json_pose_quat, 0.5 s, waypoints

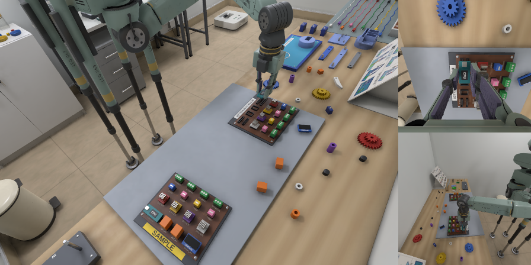R 694 160 72, 0 0 -100, 100 -5 0, 23. Base. Camera 931 -441 570, -47 47 -75, 78 61 -10
{"arm": {"position": [0.694, 0.160, 0.072], "rotation": [0.001, 0.724, 0.690, -0.001], "gripper": 0.023}, "base": [0.000, 0.000, 0.000]}

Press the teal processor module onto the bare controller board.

{"arm": {"position": [0.694, 0.160, 0.054], "gripper": 0.013}}
